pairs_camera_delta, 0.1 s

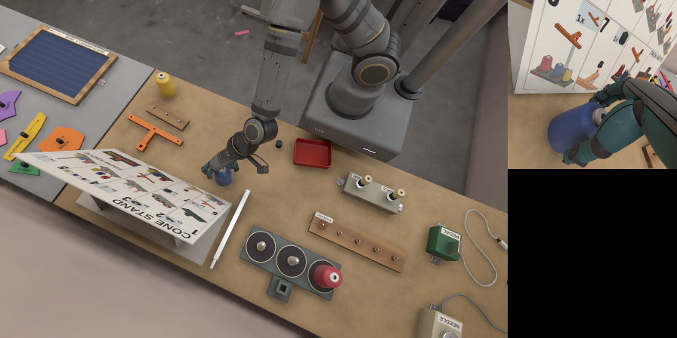R -92 10 747, -4 35 93, -97 22 -13, 66, tips 12 -1 105, 18 78 106, 3 79 106. Base. Camera 761, 5 -36 -93

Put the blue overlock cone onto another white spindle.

position x=+0 y=+1 z=+0 grip=-1 thumb thumb_x=+0 thumb_y=+3 thumb_z=+0 index index_x=+0 index_y=-2 index_z=+0 middle middle_x=+1 middle_y=-2 middle_z=+0 | base forward=+0 left=+0 turn_left=+0.0
